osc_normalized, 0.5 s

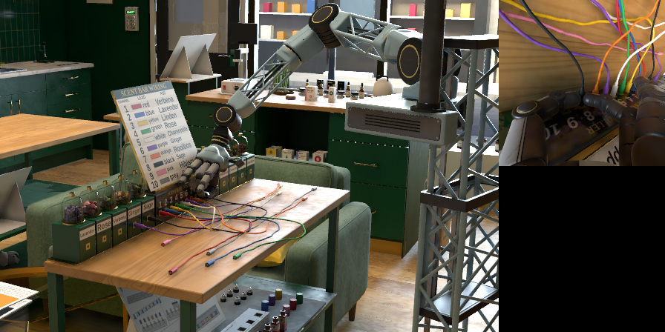R 703 252 922, -10 52 -85, -33 79 52, 4, tips 0 -15 159, 30 99 175, 0 12 161, -30 115 164. Base. Camera -1015 1937 1569, 65 -73 -22, -74 -67 2

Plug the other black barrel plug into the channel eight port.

[-0.008, -0.004, 0.005, -0.001, 0.004, 0.005, 1.00, 0.000, 0.000, 0.000, 0.000, -0.006, 0.003, 0.000, 0.000, 0.000, 0.000, 0.000, 0.000, 0.000, 0.000, 0.000]
